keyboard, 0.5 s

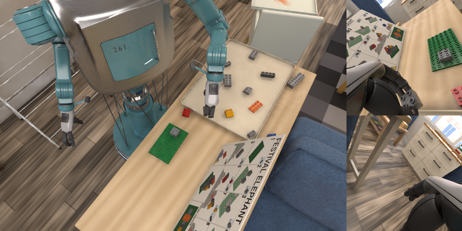R -483 963 488, 0 100 0, -17 0 -98, 96, tips 15 -12 123, 21 106 124, 4 106 125. L 118 796 503, -2 100 1, 2 0 100, 26, tips 15 -25 124, 24 -66 125, 6 -66 125. Base. Camera 1658, -2 86 51, 100 3 0

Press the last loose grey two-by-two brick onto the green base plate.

L> a116 f8 s86 e25 x15 thumb 0 -1 0 middle 0 -1 1
